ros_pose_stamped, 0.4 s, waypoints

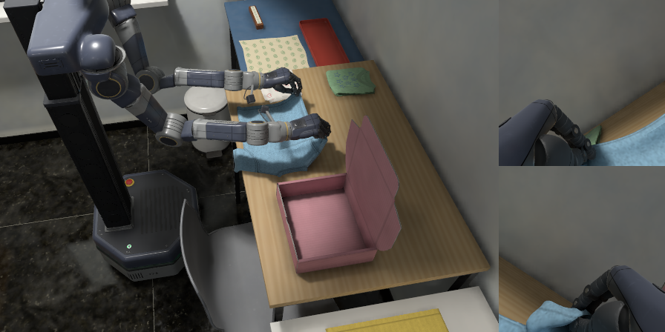R 709 -291 957, 70 5 -71, 72 0 70, 0, tips 15 38 125, 24 50 125, 7 51 127, -10 43 56, -22 42 51. L 676 -64 938, 70 -5 -72, -72 0 -70, 0, tips 13 -48 122, 22 -41 122, 6 -53 127, -10 -43 56, -22 -42 51. Base. Camera 318 -1222 1996, 10 62 -78, 99 -17 -1
right_pose: {position: {x: 0.7092, y: -0.2909, z: 0.9566}, orientation: {x: 0.647, y: 0.662, z: 0.284, w: 0.249}}
right_gripper: {position: 0.0000}
right_thumb: {thumb_x: 0.0148, thumb_y: 0.0382, thumb_z: 0.1253}
right_index: {index_x: 0.0237, index_y: 0.0499, index_z: 0.1249}
right_middle: {middle_x: 0.0068, middle_y: 0.0508, middle_z: 0.1272}
right_ring: {ring_x: -0.0098, ring_y: 0.0429, ring_z: 0.0558}
right_little: {little_x: -0.0220, little_y: 0.0417, little_z: 0.0510}
left_pose: {position: {x: 0.6760, y: -0.0636, z: 0.9382}, orientation: {x: -0.647, y: 0.662, z: -0.284, w: 0.249}}
left_gripper: {position: 0.0000}
left_thumb: {thumb_x: 0.0130, thumb_y: -0.0481, thumb_z: 0.1223}
left_index: {index_x: 0.0220, index_y: -0.0414, index_z: 0.1224}
left_middle: {middle_x: 0.0061, middle_y: -0.0531, middle_z: 0.1271}
left_ring: {ring_x: -0.0101, ring_y: -0.0431, ring_z: 0.0559}
left_little: {little_x: -0.0217, little_y: -0.0417, little_z: 0.0510}
base: {forward: 0.0000, left: 0.0000, turn_left: 0.000}

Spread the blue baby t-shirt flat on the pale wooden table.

right_pose: {position: {x: 0.7122, y: -0.2904, z: 0.9546}, orientation: {x: 0.648, y: 0.662, z: 0.283, w: 0.248}}
right_gripper: {position: 0.0006}
right_thumb: {thumb_x: 0.0209, thumb_y: 0.0840, thumb_z: 0.0978}
right_index: {index_x: 0.0176, index_y: 0.0306, index_z: 0.1142}
right_middle: {middle_x: 0.0028, middle_y: 0.0265, middle_z: 0.1103}
right_ring: {ring_x: -0.0107, ring_y: 0.0425, ring_z: 0.0559}
right_little: {little_x: -0.0216, little_y: 0.0417, little_z: 0.0511}
left_pose: {position: {x: 0.6789, y: -0.0627, z: 0.9362}, orientation: {x: -0.648, y: 0.662, z: -0.283, w: 0.248}}
left_gripper: {position: 0.0005}
left_thumb: {thumb_x: 0.0210, thumb_y: -0.0826, thumb_z: 0.0995}
left_index: {index_x: 0.0154, index_y: -0.0275, index_z: 0.1134}
left_middle: {middle_x: 0.0038, middle_y: -0.0291, middle_z: 0.1113}
left_ring: {ring_x: -0.0102, ring_y: -0.0433, ring_z: 0.0557}
left_little: {little_x: -0.0213, little_y: -0.0416, little_z: 0.0510}
base: {forward: -0.0002, left: -0.0001, turn_left: 0.000}
